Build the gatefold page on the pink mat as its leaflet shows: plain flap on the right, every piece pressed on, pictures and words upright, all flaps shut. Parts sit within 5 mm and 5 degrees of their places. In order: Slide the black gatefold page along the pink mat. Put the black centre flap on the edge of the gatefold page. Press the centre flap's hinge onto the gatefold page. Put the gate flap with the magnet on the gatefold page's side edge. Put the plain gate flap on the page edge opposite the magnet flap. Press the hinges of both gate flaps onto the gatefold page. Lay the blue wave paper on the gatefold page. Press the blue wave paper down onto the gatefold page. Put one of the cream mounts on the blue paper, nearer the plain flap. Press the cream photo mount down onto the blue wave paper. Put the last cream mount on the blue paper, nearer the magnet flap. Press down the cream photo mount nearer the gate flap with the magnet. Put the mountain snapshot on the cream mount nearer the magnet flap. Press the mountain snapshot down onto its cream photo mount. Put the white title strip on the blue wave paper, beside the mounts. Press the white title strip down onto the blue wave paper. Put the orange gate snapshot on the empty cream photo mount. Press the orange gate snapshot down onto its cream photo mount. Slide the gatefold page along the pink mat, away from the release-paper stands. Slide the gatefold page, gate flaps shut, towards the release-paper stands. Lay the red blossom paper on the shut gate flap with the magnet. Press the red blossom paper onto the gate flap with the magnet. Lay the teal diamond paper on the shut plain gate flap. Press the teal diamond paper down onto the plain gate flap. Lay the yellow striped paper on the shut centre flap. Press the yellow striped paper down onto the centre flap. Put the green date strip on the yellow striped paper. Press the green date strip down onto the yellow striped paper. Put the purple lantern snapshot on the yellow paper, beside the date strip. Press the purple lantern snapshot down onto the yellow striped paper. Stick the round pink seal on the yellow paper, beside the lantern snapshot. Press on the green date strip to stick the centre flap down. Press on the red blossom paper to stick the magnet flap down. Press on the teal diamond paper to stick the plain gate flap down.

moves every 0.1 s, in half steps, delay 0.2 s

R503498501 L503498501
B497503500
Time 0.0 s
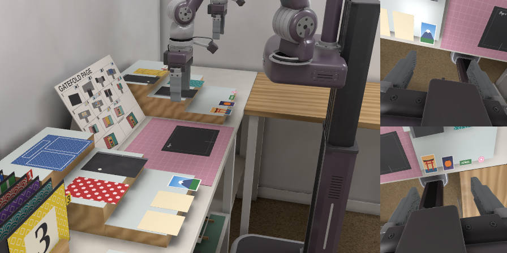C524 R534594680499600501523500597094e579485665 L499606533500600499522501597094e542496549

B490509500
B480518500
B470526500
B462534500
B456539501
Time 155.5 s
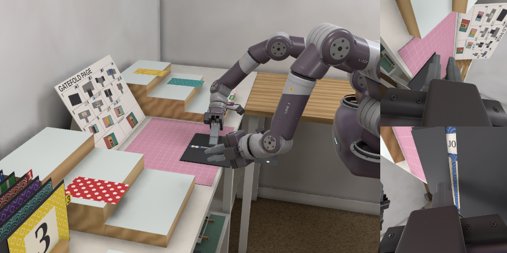C524 R527673586487564425512577563000e585590619 L519646515425544550465410527014e591558495

R501508502 L468460372507470510500
L468458372505470511500
L472462381505472511500
L474464391506474508500
L480472415505480507500
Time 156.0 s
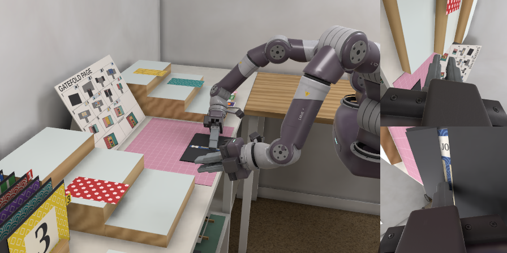C524 R527676586486564425512577563000e585592619 L510636483412535532468406513014e594557484

L488480442502486505500
L495488469
R503498501
hold
L503498501500498500500
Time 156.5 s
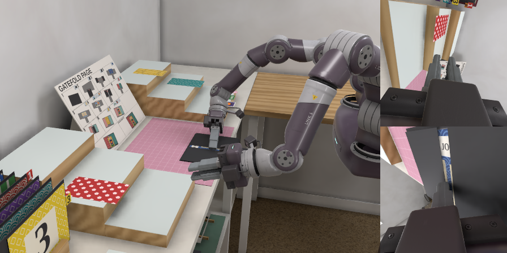C524 R527676586486564425512577563000e585592619 L507632469408531524470405508014e594558479

hold
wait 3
L502496504
hold
hold
hold
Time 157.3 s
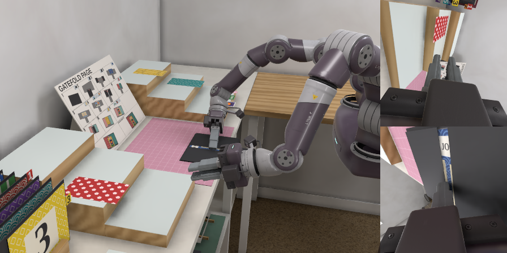C524 R527676586486564425512577563000e585592619 L507632469408531523470405507014e594558480

R503500503
R503502503
R503502501
R503502501
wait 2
R492502508
R482502514
R471502524
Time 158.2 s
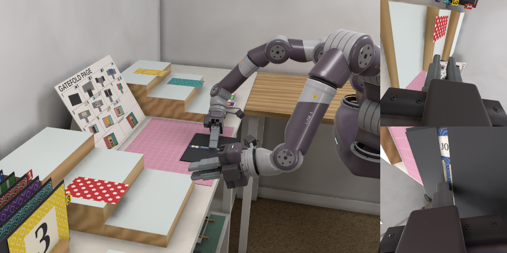C524 R527676586486564424512577563000e585593620 L507632469408531523470405507014e594558480

R462502528
R459502531501498502500
R459502531
R460502529
R468502523
